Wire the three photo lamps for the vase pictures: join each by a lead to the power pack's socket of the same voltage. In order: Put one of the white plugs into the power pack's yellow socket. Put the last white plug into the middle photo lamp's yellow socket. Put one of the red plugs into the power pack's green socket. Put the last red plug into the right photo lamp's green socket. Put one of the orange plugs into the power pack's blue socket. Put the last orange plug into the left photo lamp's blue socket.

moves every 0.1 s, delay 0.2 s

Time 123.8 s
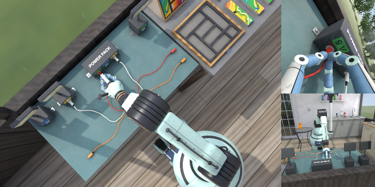C582 R454761311439539569552454572002t500490646i505503645m491506646e508652259

Ri498499498m505496497
Rt500502499i501500500m503497498
R502498500499501500500t500498500i504502501m499499499
R505493500498502499500t500496501i507504502m497500500
R509489500497504497500t500496501m496501501
R515487503494508495500t500497500
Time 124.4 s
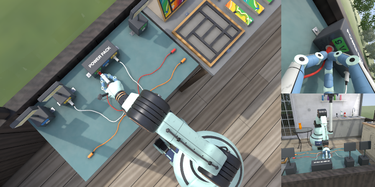C582 R455761311439539569552454572004t500489646i507504645m491506646e509650259

R522487506491511492500t500499500
R528487509488515491500
R534488511485519491500
R538491513485522492500
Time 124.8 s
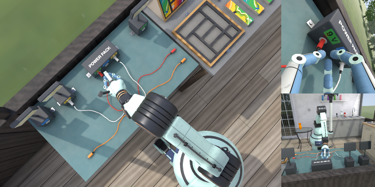C582 R463755312452552571558457570012t500485647i512507646m488507647e516639254

R540493515486523494500
R541496516488524496500
R543497518490526497500
R545499519494527498500
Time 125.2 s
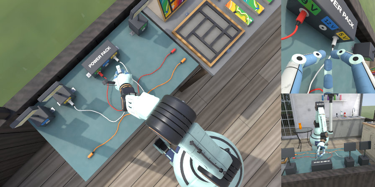C582 R481752318481570569575465557012t500486647i512507646m488507647e524630253

R546501519498527499500
R547503520502527499500
R547504520505527498500
R546506520507526497500
